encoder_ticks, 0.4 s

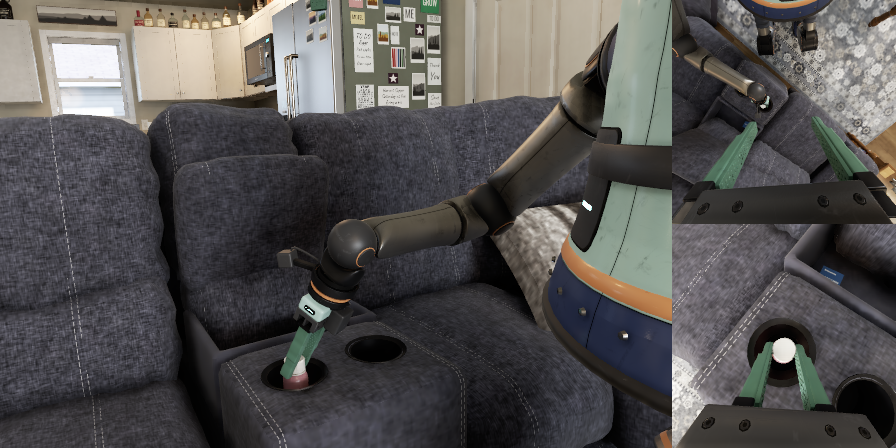R joints 37 31 -61 97 21 -80 -110, 503 -175 605, 46 -11 -88, -25 -97 -1, 31. L joints 146 -13 -127 44 -20 104 -133, 408 -44 1104, 0 0 -100, 0 100 0, 80. Torso joints 189. Camera 232 457 959, 29 -94 -19, -96 -28 -5
2473,2405,1355,3149,2284,1139,798,31,3713,1898,604,2552,1822,3230,533,80,189

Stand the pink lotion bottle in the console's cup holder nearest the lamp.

2473,2405,1354,3149,2282,1140,799,42,3713,1898,604,2552,1822,3230,532,80,189
